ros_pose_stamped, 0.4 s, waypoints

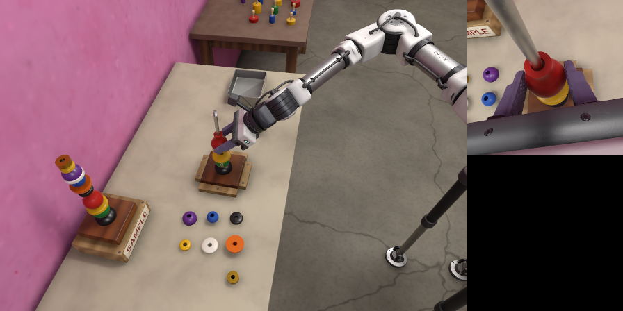R 879 -31 893, 76 12 -64, 15 -99 0, 48. Base. Camera 665 562 1612, 18 -60 -78, -98 -20 -7
pose: {position: {x: 0.8790, y: -0.0315, z: 0.8927}, orientation: {x: -0.903, y: -0.067, z: -0.422, w: 0.034}}
gripper: {position: 0.0484}
base: {forward: 0.0000, left: 0.0000, turn_left: 0.000}

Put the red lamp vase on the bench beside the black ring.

pose: {position: {x: 0.8727, y: -0.0252, z: 1.0560}, orientation: {x: -0.903, y: -0.072, z: -0.421, w: 0.035}}
gripper: {position: 0.0393}
base: {forward: -0.0002, left: -0.0002, turn_left: 0.000}
